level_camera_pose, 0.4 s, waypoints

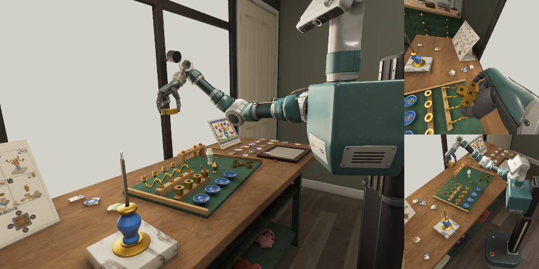R -145 71 965, 12 93 -34, -95 1 -31, 41, tips 15 8 124, 15 85 125, 6 44 63, -10 42 56, -22 41 51. Base. Camera 399, -1 19 98, 100 4 0
R464518491512593466405501469041t500500500i500500500m500500500r500500500l500500500 B500500500

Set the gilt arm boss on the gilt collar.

R462518490511593466405500469026t502528496i503472496r500500501l501499501
